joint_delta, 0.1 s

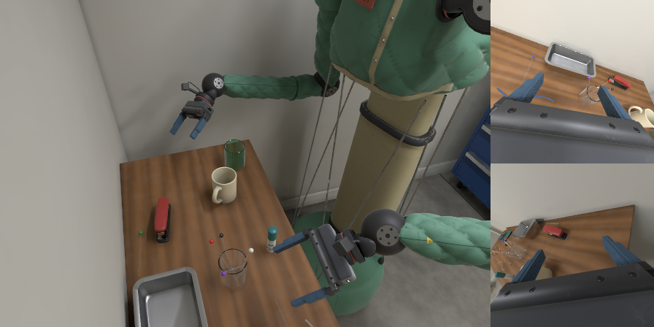R joints -19 7 16 123 51 -53 161, 584 -328 110, 82 37 -43, 22 -91 -35, 110. L joints 10 67 -39 126 12 -32 -118, 658 314 200, 79 -35 -50, -32 -94 16, 104. Torso joints 944. Camera 936 560 852, -41 -60 -69, -83 56 1

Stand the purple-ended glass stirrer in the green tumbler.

R499500500501500500500500 L560468464503579396492473
